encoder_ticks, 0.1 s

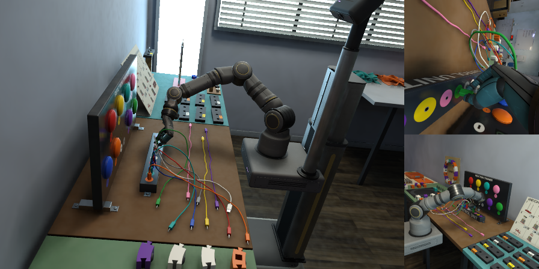R joints 48 56 62 89 1 48 -142, 561 85 64, 59 27 -77, -50 86 -8, 0, tips 10 31 103, 13 49 106, 5 38 53. Torso joints 449. Base. Camera 474 1201 734, -7 -88 -48, -99 2 12
2593,2688,2750,3055,2064,2594,436,0,10,31,103,13,49,106,5,38,53,449,0,0,2048

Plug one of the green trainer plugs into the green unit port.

2583,2700,2738,3043,2057,2593,434,0,17,62,85,21,14,84,5,38,53,448,0,0,2048
